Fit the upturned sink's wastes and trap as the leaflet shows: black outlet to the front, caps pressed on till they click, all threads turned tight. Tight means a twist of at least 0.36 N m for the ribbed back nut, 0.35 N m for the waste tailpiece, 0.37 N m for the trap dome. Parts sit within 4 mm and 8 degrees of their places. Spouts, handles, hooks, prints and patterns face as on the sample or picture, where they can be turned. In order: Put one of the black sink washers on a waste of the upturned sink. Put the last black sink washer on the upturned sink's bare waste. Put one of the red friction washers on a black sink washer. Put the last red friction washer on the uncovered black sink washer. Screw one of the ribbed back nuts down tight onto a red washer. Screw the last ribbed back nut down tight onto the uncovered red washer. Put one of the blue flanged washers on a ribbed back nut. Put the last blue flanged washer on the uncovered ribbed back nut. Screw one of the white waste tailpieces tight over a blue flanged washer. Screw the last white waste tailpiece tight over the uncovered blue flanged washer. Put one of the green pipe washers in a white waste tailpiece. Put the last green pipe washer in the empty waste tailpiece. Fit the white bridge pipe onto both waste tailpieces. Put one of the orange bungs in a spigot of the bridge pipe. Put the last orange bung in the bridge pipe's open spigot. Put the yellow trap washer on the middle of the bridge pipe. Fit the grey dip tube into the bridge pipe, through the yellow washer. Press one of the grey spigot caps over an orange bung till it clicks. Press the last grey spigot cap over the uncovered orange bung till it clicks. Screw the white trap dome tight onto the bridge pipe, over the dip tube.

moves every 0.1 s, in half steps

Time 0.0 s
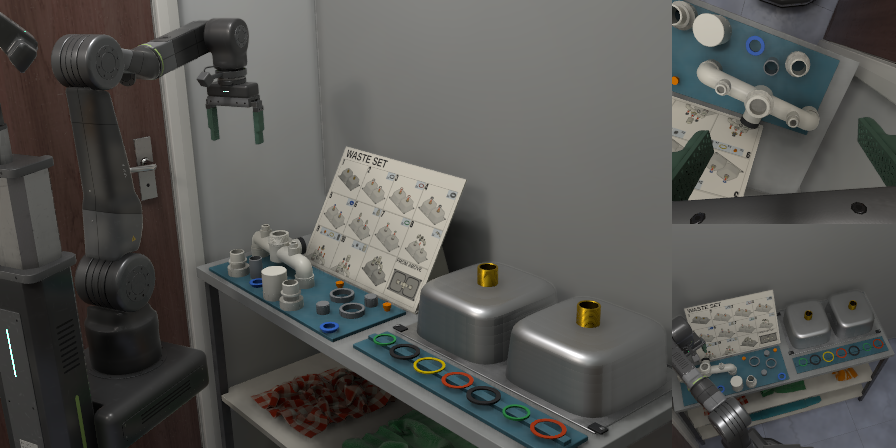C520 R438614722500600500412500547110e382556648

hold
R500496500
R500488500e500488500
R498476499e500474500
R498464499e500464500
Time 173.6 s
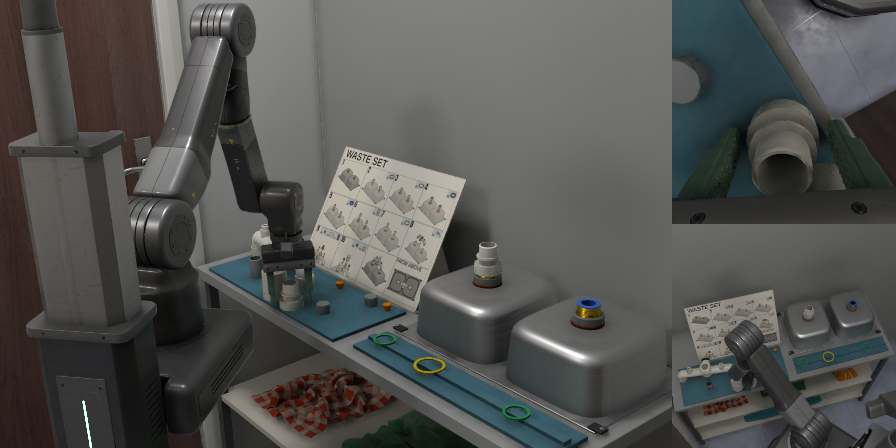C520 R466694675500600500401500484066e444546662

R500500497
R500500497500500500476
hold
R498498499
hold
hold
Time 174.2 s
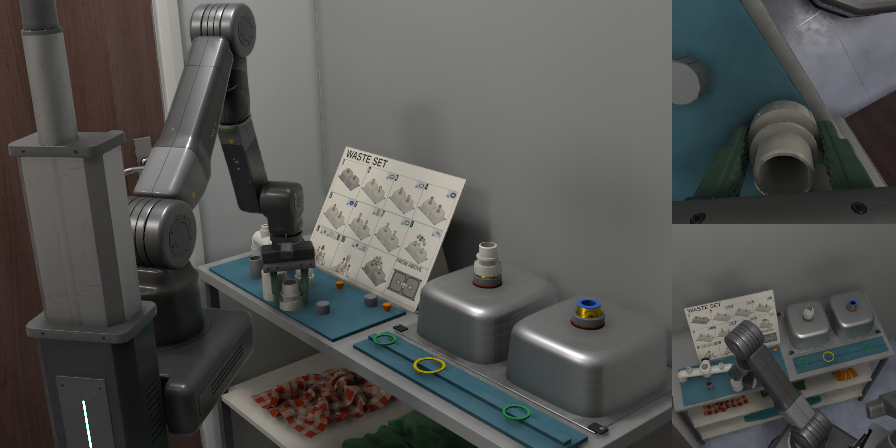C520 R466694674500600500401500484051e444546662

hold
hold
hold
R500500497
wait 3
R504476495500498500500
R513452490500494500500
R541438474500486500500
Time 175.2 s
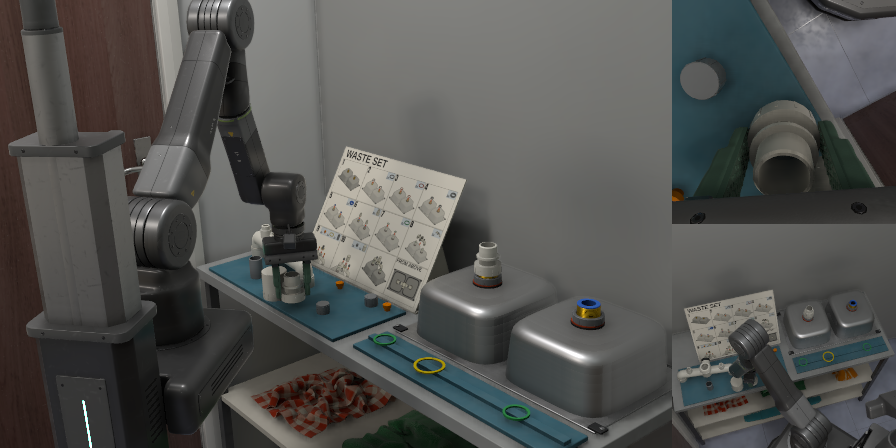C520 R468687673500600500402500480051e444542658

R570434456500480500500
R589440445500476500500
R595450440500474500500
R598456437500474500500
R599460435498474499500
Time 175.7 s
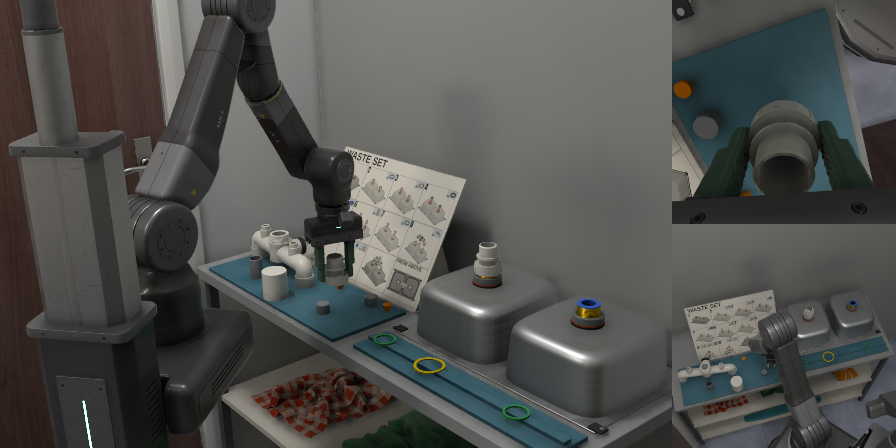C520 R494673657499600501409499458051e455532638

R600464436500472497500
R602466438500472497500
R602468435498472499500
R602470435498470499500
R602472435498470499500
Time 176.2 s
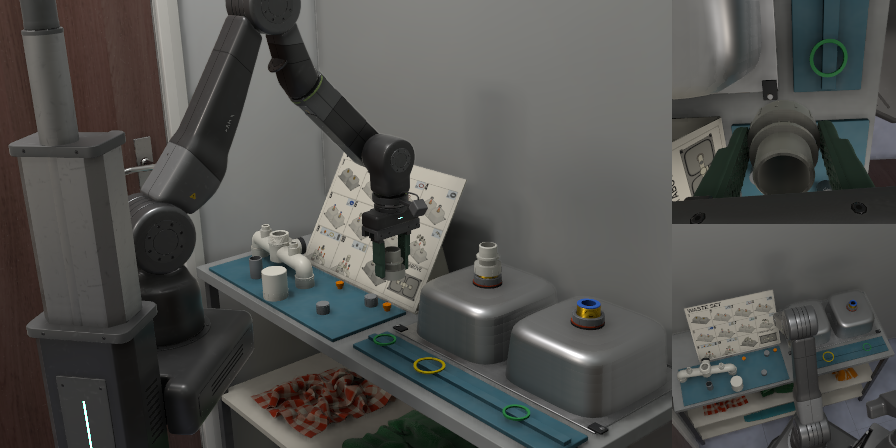C520 R522664639499600500424500434051e467532624

R602472435498472499500
R602474435501472498500
R600474436501472498500
R602474435498472499500
R602476435498470499500
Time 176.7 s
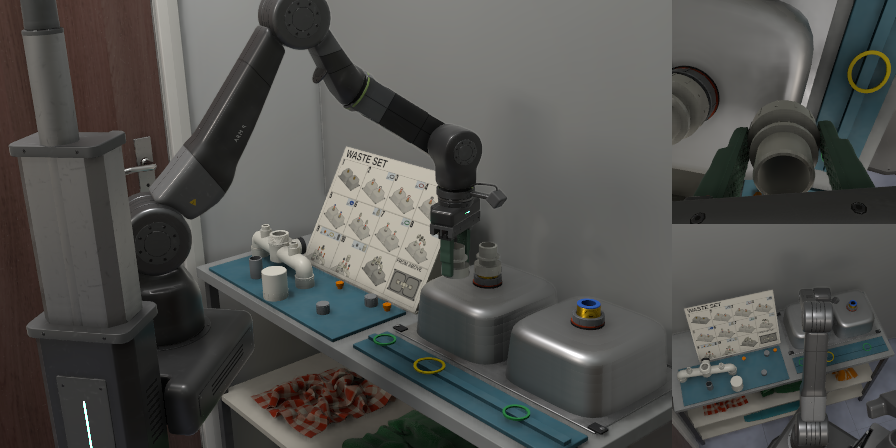C520 R552657621499600500445500416051e480537613

R602478435500470500500
R602478435500472500500
R603482436500474497500
R603484436500474497500
R602488435501474498500
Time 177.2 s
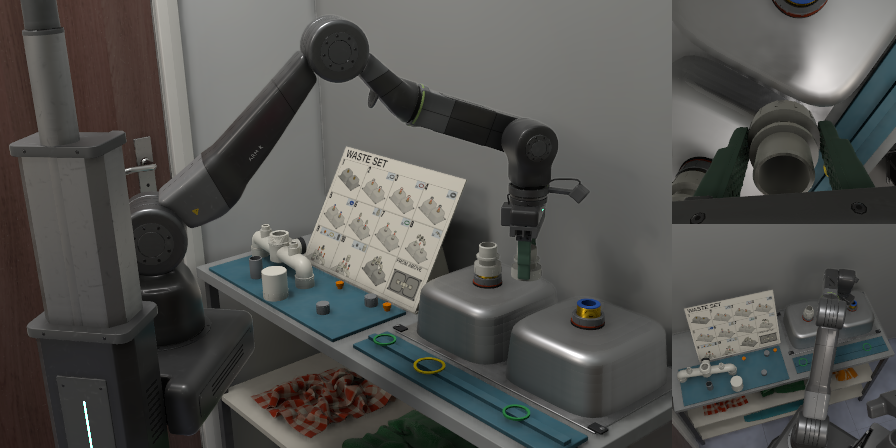C520 R581652603499600500469500405051e496549605

R600496436500474500500
R595508440498476499500
R582520447500480497500
R551530467500486497500
R523534487500492497500
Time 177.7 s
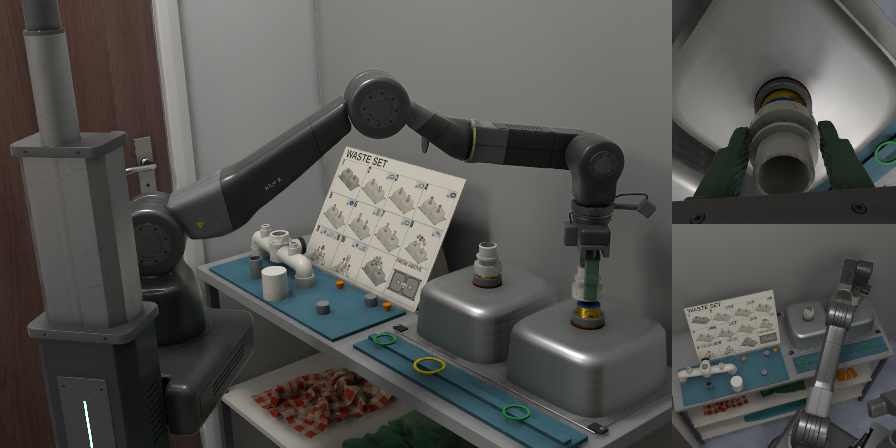C520 R602657589499600500488500401051e512571598

R505520496
hold
R497498500500500500500
hold
hold
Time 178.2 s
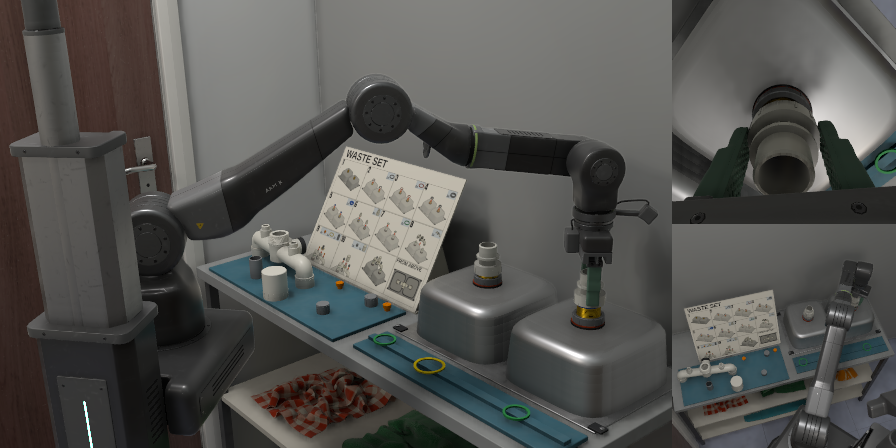C520 R602659589500600500488500401051e513573598

R497500500
R497502500
R499506502
R499508502
R497510500
